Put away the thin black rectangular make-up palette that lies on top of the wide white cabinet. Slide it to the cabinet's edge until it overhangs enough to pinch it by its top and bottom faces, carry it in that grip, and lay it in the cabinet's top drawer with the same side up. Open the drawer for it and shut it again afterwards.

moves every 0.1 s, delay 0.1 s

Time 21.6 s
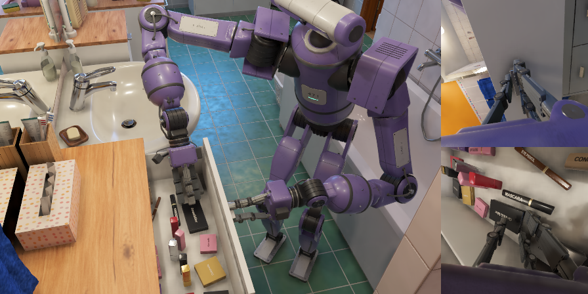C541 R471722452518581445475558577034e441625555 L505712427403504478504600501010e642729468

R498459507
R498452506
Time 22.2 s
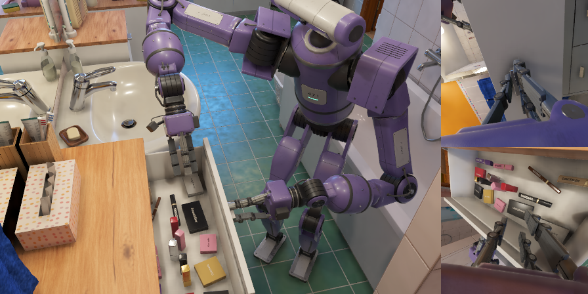C541 R469691456517581444475558577035e446618572 L505712427403504478504600501010e642729468

R498461503501500500536 L491502497
R499473502 L482502495
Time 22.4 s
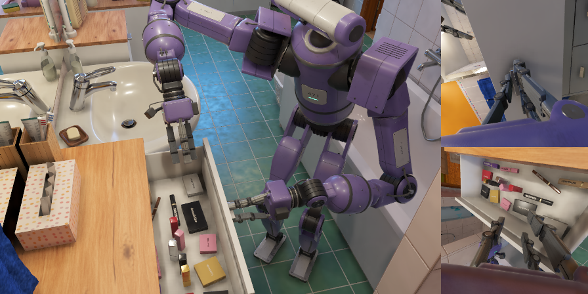C541 R469684457518581444475558577055e447618574 L504712427403504478504600501010e641729467

R499484500 L473502493
R498494499 L464502491
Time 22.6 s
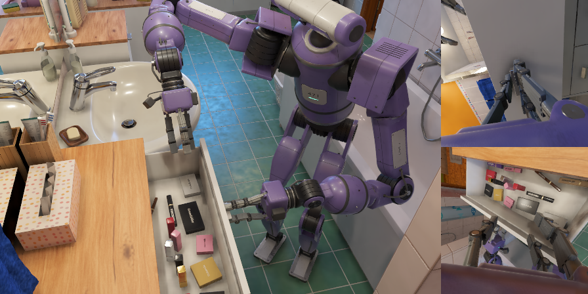C541 R469676458517582445475558578075e448617575 L499712426403504478504600501010e634730466

R499499499 L458502490
L455502489
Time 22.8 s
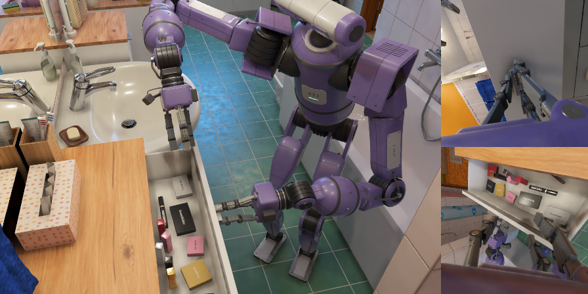C541 R469675458517582445475558578075e448617575 L493712425403504478504600501010e630731465

L454502489
L454502489
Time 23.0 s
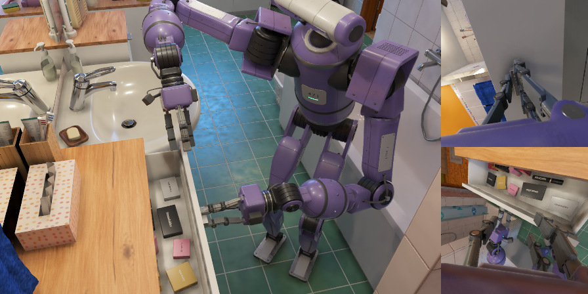C541 R469675458518582445475558578075e448617575 L483712422403504478504600501010e620731463

L455501489
L457501490
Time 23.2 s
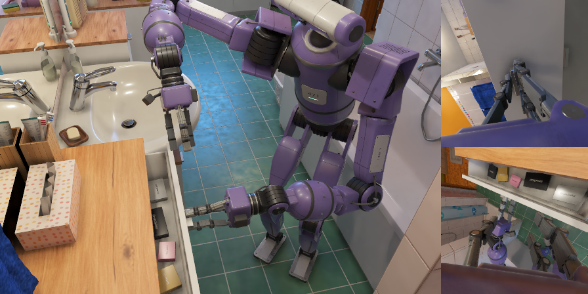C541 R469675458517582445475558578075e448617575 L473712420403504478504600502010e610730460

L461501491500500497530
L469501493
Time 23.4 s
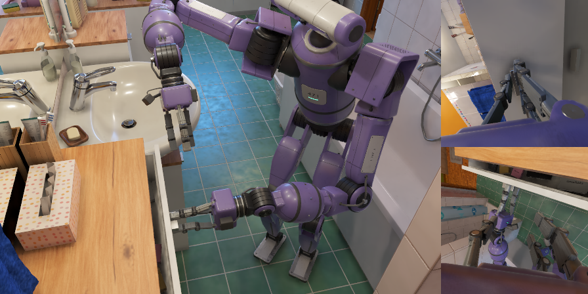C541 R469675458518582445475558578075e448617575 L461712417403505478504600502010e597727457

L478501495
L486501496
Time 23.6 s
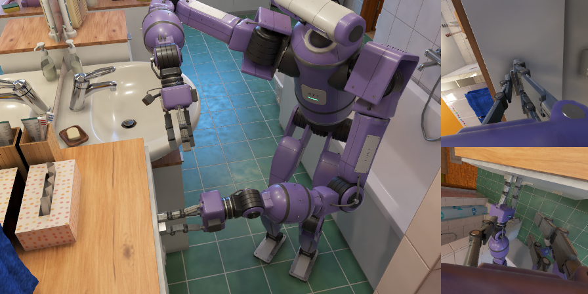C541 R469675458518582445475558578075e448617575 L456712416403505478504600502010e594726456

L492501498
L493499498
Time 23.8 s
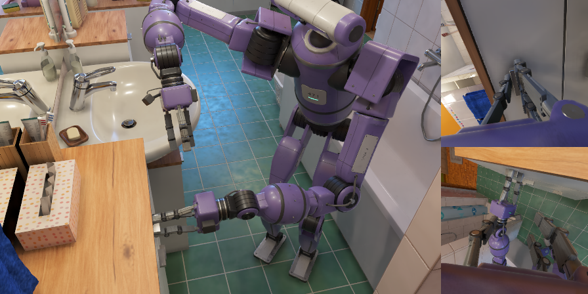C541 R469675458518582445475558578075e448617575 L454712415403506478505600502018e591725456

L494498498500500499510
L498498499
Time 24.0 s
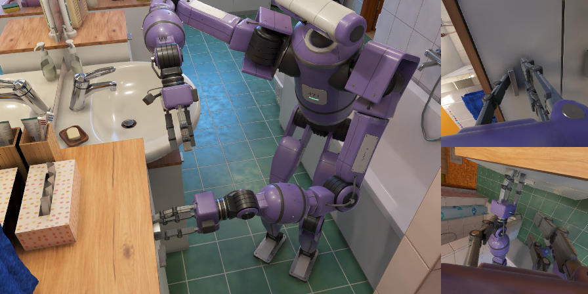C541 R469675458517582445475558578075e448617575 L453712415403507478507600502038e591725456

L504499501500500500517
L515499503
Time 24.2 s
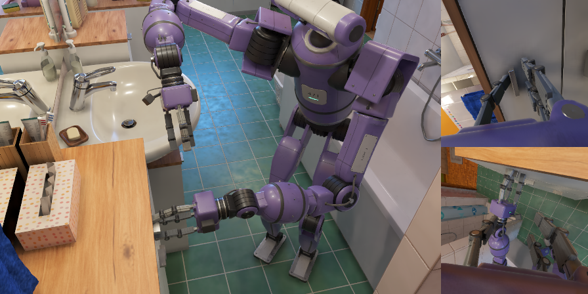C541 R469675458518582445475558578075e448617575 L453712415403507478507600502043e591725456

L526499506499500501520
L531499507
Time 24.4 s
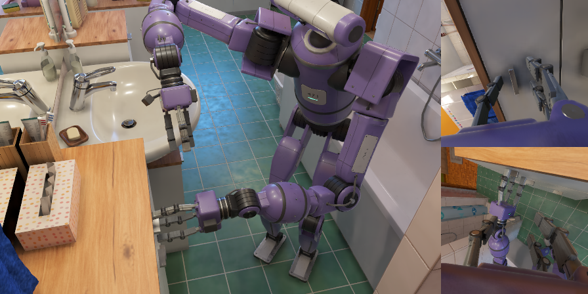C541 R469675458518582445475558578075e448617575 L456712416403508477507600502064e593726457

L532500507
L530500507
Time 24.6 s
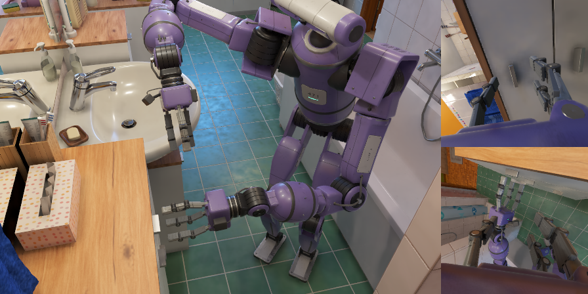C541 R469675458518582445475558578075e448617575 L463712417403507477507600501074e600728459

L527500506
L520500505
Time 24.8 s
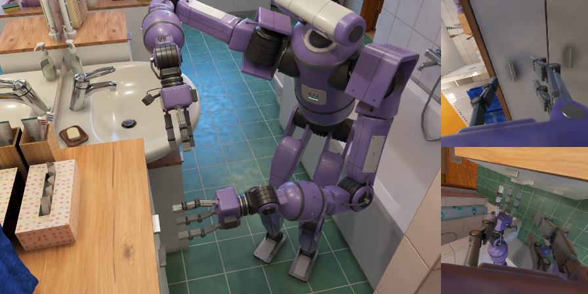C541 R469675458518582445475558578075e448617575 L470712419403507477507600501074e606730460

L512500503
R499500500 L505500501
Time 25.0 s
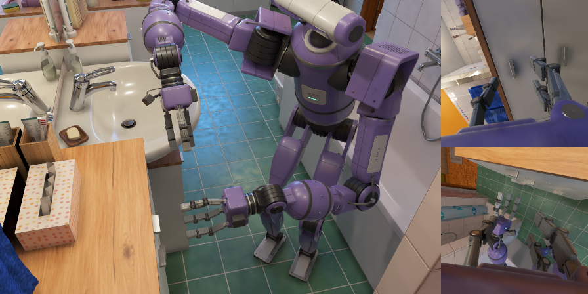C541 R469675458518582445475558578075e448617575 L475712420403507477507600501074e611731462

hold
hold
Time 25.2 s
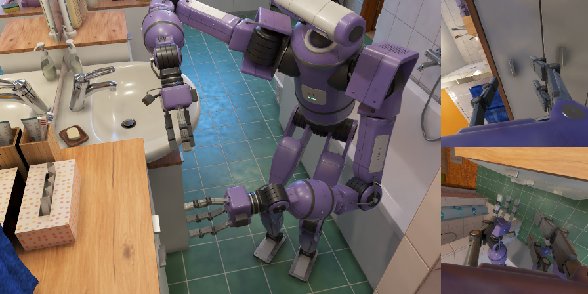C541 R469675458518582445475558578075e448617575 L476712420403507477507600501074e612731462

hold
hold
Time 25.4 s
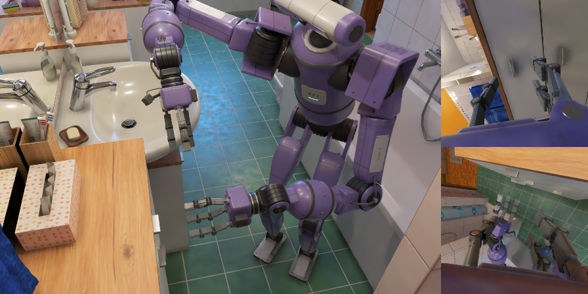C541 R469675458518582445475558578075e448617575 L476712420403507477507600501074e612731462

R500500500
hold
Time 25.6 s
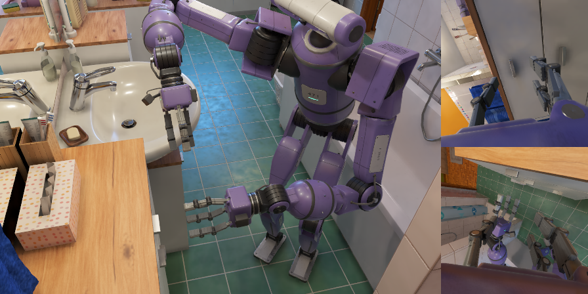C541 R469675458518582445475558578075e448617575 L476712420403507477507600501074e612731462

hold
hold
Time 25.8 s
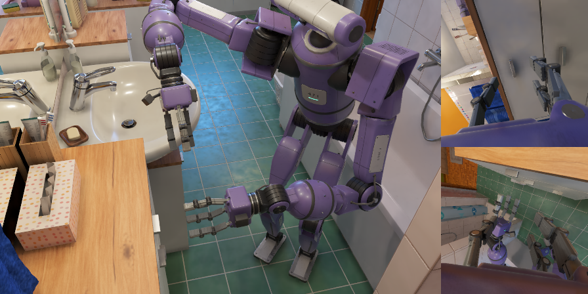C541 R469675458518582445475558578075e448617575 L476712420403507477507600501074e612731462

hold
hold
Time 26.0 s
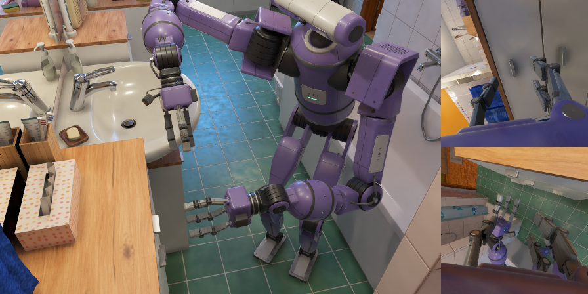C541 R469675458518582445475558578075e448617575 L476712420403507477507600501074e612731462

done
